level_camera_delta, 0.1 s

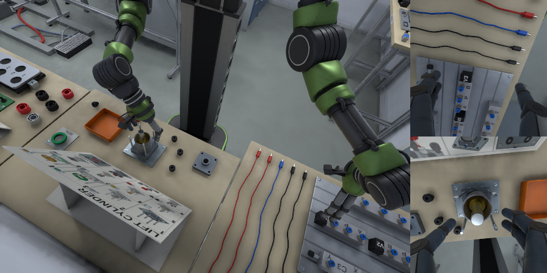R -143 625 434, -2 100 1, -89 -2 45, 81, tips 0 -50 145, 12 49 146, -12 49 147. L 435 586 224, 0 100 0, 36 0 93, 126, tips 0 75 145, 12 -74 147, -12 -74 147. Base. Camera 726, 9 82 56, 99 -10 0

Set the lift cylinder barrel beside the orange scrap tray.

R493524483499500501501t500500500i500500500 L500500500 B500500500
